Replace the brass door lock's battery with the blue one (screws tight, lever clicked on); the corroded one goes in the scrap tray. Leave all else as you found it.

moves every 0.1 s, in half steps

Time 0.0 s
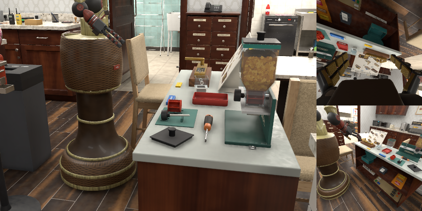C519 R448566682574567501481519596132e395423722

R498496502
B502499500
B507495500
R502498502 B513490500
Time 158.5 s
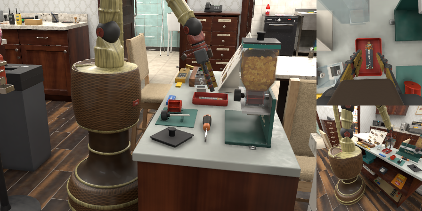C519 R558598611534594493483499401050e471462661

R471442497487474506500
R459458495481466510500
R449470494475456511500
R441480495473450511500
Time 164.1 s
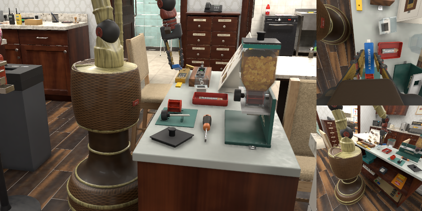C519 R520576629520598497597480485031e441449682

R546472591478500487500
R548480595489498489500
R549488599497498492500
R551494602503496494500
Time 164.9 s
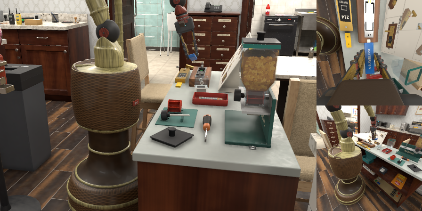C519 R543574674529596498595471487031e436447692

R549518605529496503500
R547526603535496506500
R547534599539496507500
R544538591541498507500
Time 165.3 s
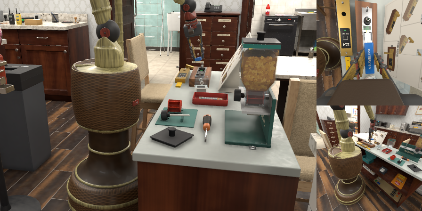C519 R553581697523595521597480484031e451450691

R533542570535500506500
R522544546525500503500
R511544525514498500500
R503544508508500499500
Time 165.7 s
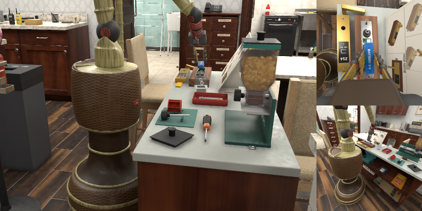C519 R557592707520592535597486482031e464457690

R498540500
R500528498
R500512496
R498502498
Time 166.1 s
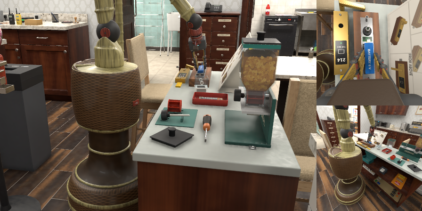C519 R558597707520591536597486481031e468460689

hold
hold
R498502498
R498508496
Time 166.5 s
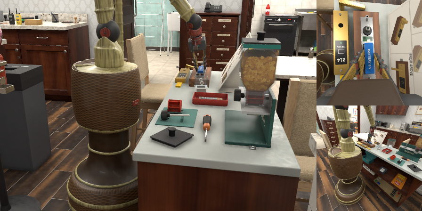C519 R557598707520591536597486481031e469460689

R497506494
R497498492
R495500495494500501500
R496502500490500501500
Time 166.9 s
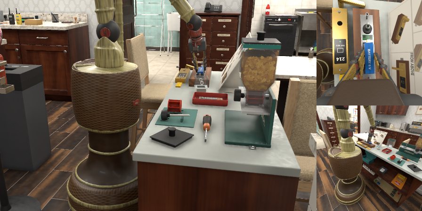C519 R557600706520592533597486481031e469461689

R494500501492500501500
R492498503498500502500
R498500502504500514500
R504502501505500526500
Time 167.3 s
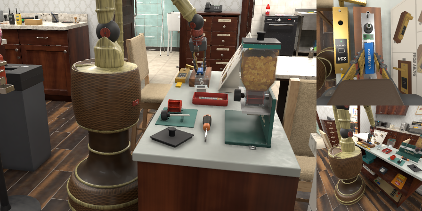C519 R557600706513594533598493482031e472461690

R504508500505500522500
R502508500
R498500498
hold
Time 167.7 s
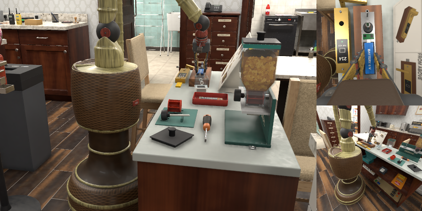C519 R558602706507594534598500481031e478462689

hold
R500496498
hold
R498496500
hold
R498498500500500500519
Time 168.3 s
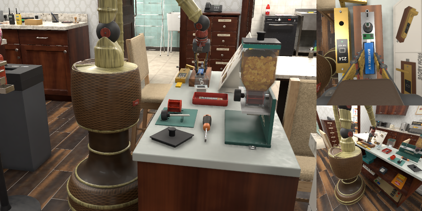C519 R558602706507594534598500481031e478463689

hold
hold
hold
hold
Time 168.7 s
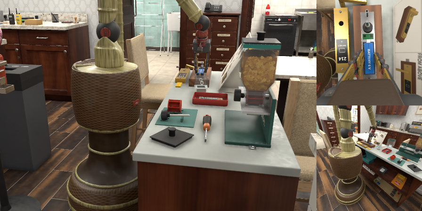C519 R558602706506594534598500481042e478463689

hold
hold
hold
R498486498
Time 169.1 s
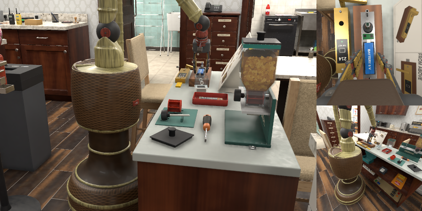C519 R558602706506594534598500481050e478463689

R498472500
R496450500500500498500
R491434505500500498524
R476440517500500500500
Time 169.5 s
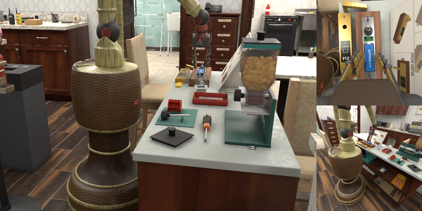C519 R557593707507594534598499481050e472458689

R459460529
R441486546
R427502557
R423510558500500502500
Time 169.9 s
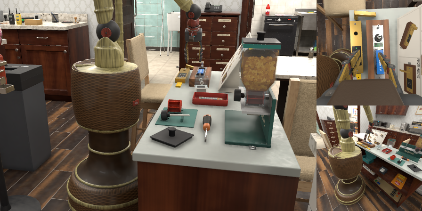C519 R546589716507594533598499481066e461454693

R428508553
R446504539
R466502522
R483500510
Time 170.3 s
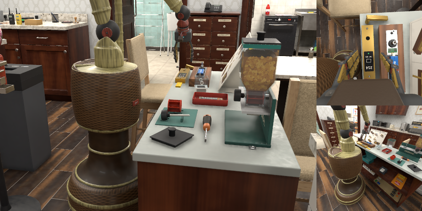C519 R534590725507594533598499481074e453452695

hold
hold
hold
R498510498
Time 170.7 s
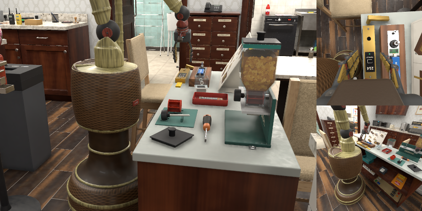C519 R533590726506594533598500481074e453452696

R498528498
R500550498
R500564500
R498566500
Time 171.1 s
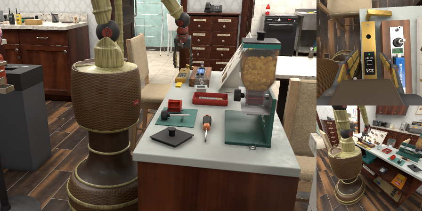C519 R534601725506594534598501481074e461457696

R496560499
R496544499
R496530499
R498512498
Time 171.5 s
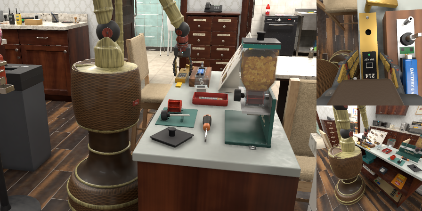C519 R533612725506594534598500481074e467462696

hold
hold
R498496500500500500460
R498496500500500500460
R500496500500500500460
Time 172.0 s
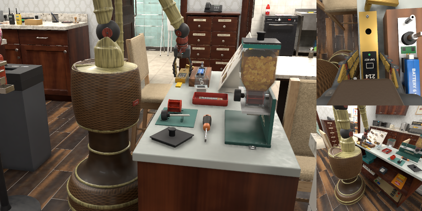C519 R533613725506594533598500481074e467462697

hold
hold
hold
R496498499500500500460
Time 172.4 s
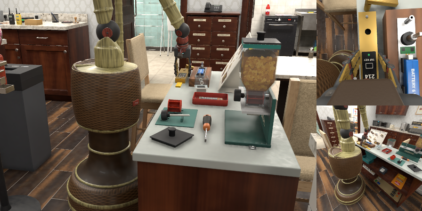C519 R534613725506594533598500481057e468462697

R496496499500500500460
R496496499500500500490
R496498499500500500490
R498498498500500500490
